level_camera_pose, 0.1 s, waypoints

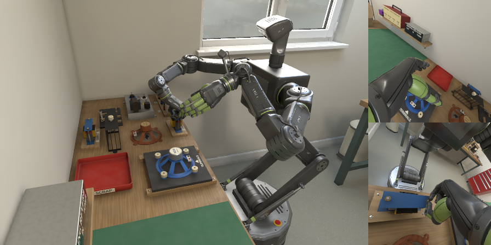R -19 608 1115, 0 100 0, 98 0 -17, 0, tips 18 37 105, 19 56 108, 6 43 69, -10 40 61, -21 39 55. L 22 377 835, -77 56 31, 36 -1 93, 96, tips 15 12 123, 21 -106 124, 4 -106 125, -13 -107 122, -28 -104 102. Base. Camera 698, 1 49 87, 100 -2 0
R495652529500600500598500483000t500500500i500500500m500500500r500500500l500500500 L506594459423556531536499593096t500500500i500500500m500500500r500500500l500500500 B500500500

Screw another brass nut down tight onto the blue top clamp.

R495653530500600501566501425000t502518489i504482487m500500496r500501496l500501498 B501500500
